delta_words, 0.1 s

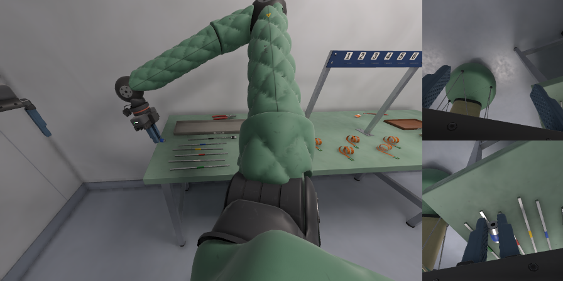R -226 331 498, 27 96 -4, 14 0 99, 15. L -462 190 265, 0 100 0, 48 0 88, 110. Camera 1231, 0 56 83, 100 -1 0

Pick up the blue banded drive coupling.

R left 6 down 52 near 1 ccw 1 close 15 L right 0 tipaway 0
